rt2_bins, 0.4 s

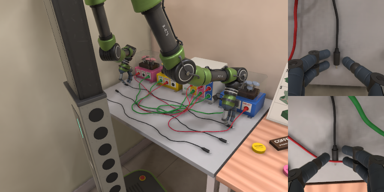R 484 -284 37, 5 -3 -100, 95 31 4, 21, tips 0 -19 145, 12 18 147, -12 19 147. L 295 496 34, 3 4 -100, -99 -16 -3, 21, tips 0 20 145, 12 -19 147, -12 -18 146. Base. Camera -267 -834 701, 41 77 -49, 85 -51 -10

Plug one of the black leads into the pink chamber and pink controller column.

0 127 129 116 128 128 128 212 128 128 128 128 128 128 128 128 128 128 128 117 128 128 128 212 128 128 128 128 128 128 128 128 128 128 128 128
